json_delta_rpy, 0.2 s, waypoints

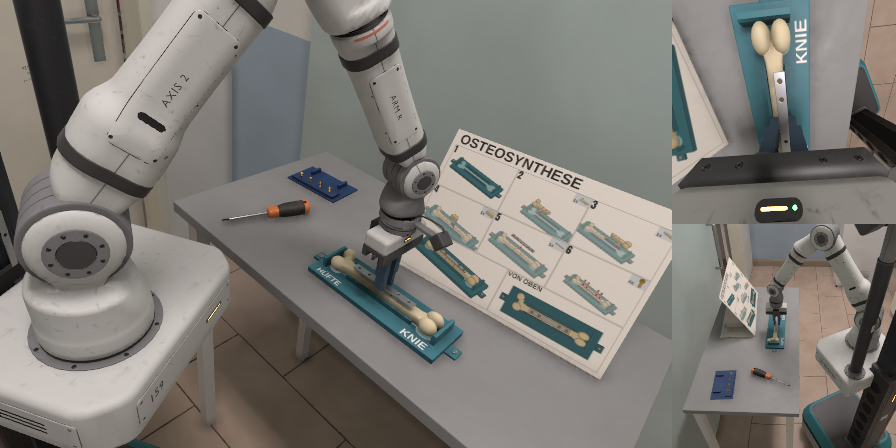R 416 292 56, 0 0 -100, -49 -87 0, 13. Base. Camera 433 -363 596, -15 82 -56, 96 26 12

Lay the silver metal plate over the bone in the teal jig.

{"arm": {"position": {"x": 3.3, "y": 5.5, "z": -3.2}, "rotation": {"roll": 0.1, "pitch": -0.1, "yaw": 0.0}, "grip": 0.00}, "base": {"forward": -0.2, "left": 0.0, "turn_left": 0.0}}
